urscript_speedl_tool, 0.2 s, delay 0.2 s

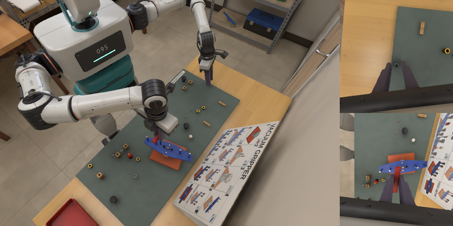R -48 655 298, -1 100 1, 79 1 -62, 15. L 204 814 695, 19 98 -8, -39 0 -92, 30. Base. Camera 863, -1 86 52, 100 2 0

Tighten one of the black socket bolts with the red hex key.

speedl(in_tool([0.001, 0.003, 0.003, 0.00, 0.00, 0.00]), a=5) # right
rq_move(255) # right
speedl(in_tool([0.000, 0.000, 0.000, 0.00, 0.00, 0.00]), a=5) # left
rq_move(196) # left
set_base([0.000, 0.000, 0.00])
